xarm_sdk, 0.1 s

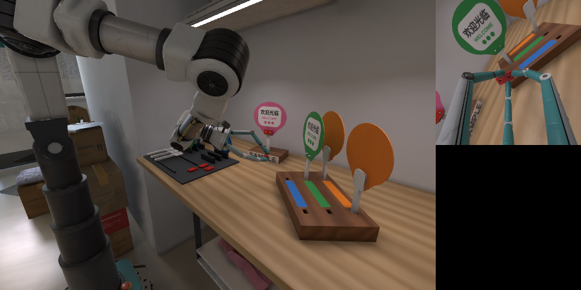R 556 -385 943, 59 -69 -41, -53 5 -85, 19, tips 0 -15 199, 12 8 198, -16 9 199. Base. Camera 5 -786 1209, 61 73 -31, 76 -65 -4
arm.set_servo_cartesian([556.5, -384.7, 943.4, -115.7, -19.9, -130.2])
arm.set_gripper_position(93)
arm.move_thumb(0.0, -15.4, 199.0)
arm.move_index(11.9, 7.6, 198.4)
arm.move_middle(-16.1, 8.8, 199.5)
base.move(0.0, 0.0, 0.0)

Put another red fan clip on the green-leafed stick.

arm.set_servo_cartesian([589.0, -447.9, 955.2, -99.4, -27.2, -129.1])
arm.set_gripper_position(20)
arm.move_thumb(0.0, 1.4, 193.1)
arm.move_index(-4.3, -2.1, 191.6)
arm.move_middle(4.1, -7.1, 190.4)
